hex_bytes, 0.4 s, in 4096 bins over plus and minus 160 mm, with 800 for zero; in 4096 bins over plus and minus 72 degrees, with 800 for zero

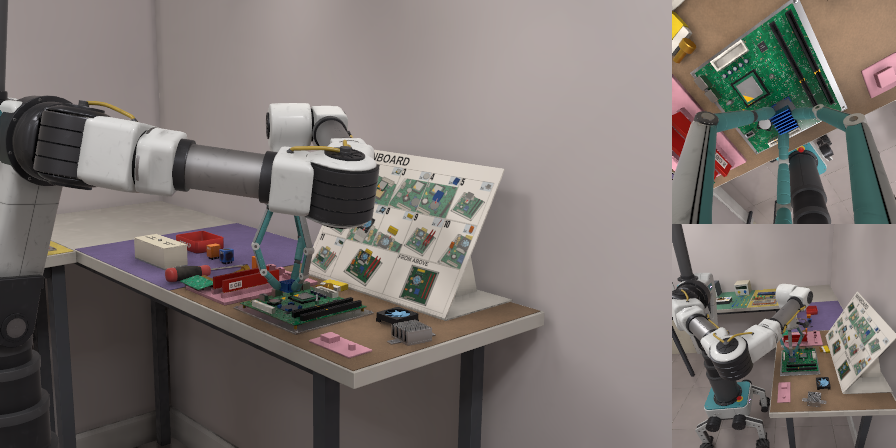R -85 448 1558, 0 100 0, -35 0 -94, 26, tips 0 -20 199, 15 9 198, -18 10 199. Base. Camera 510, 0 21 98, 100 0 0

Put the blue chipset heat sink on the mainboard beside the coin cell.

801802846800800800EE880080080080C800805800800800800800800
